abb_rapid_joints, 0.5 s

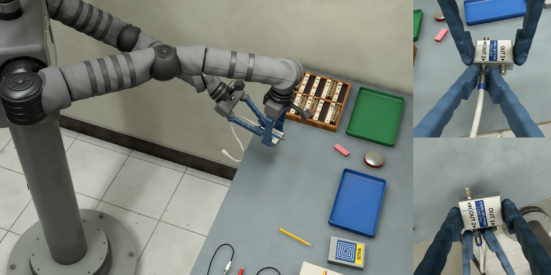R joints 90 -17 103 34 48 102 -3, 718 -220 925, -3 2 -100, -71 -70 0, 54. L joints 52 1 -61 73 34 -53 -153, 700 -182 911, 68 -52 -51, -70 -67 -25, 10. Camera 243 -1366 2241, 15 66 -74, 98 -21 2
T_ROB_R: MoveAbsJ [90.0,-17.2,102.8,34.2,48.4,102.4,-2.9], vmax, fine, tool0;
T_ROB_R: g_MoveTo 53.6;
T_ROB_L: MoveAbsJ [51.9,0.7,-61.4,73.4,33.8,-53.4,-153.3], vmax, fine, tool0;
T_ROB_L: g_MoveTo 10.4;

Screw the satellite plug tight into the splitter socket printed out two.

T_ROB_R: MoveAbsJ [90.2,-17.0,102.8,34.2,48.4,102.6,-2.8], vmax, fine, tool0;
T_ROB_R: g_MoveTo 43.7;
T_ROB_L: MoveAbsJ [53.0,-2.1,-79.6,70.5,-8.2,-61.6,-151.8], vmax, fine, tool0;
T_ROB_L: g_MoveTo 7.3;
